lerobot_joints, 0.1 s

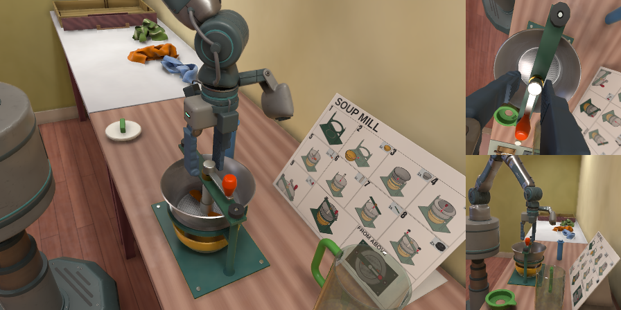R joints 63 39 95 0 46 48, 293 -525 992, 0 0 -100, 93 -37 0, 41. Torso joints 256. Camera -125 -855 1413, 66 45 -60, 61 -79 8
{"j1.pos": 63.5, "j2.pos": 38.9, "j3.pos": 94.9, "j4.pos": 0.3, "j5.pos": 46.2, "j6.pos": 47.9, "grip.pos": 45, "t1.pos": 255.9}

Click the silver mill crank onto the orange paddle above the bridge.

{"j1.pos": 63.7, "j2.pos": 35.6, "j3.pos": 94.8, "j4.pos": 0.8, "j5.pos": 49.1, "j6.pos": 47.3, "grip.pos": 45, "t1.pos": 256.0}
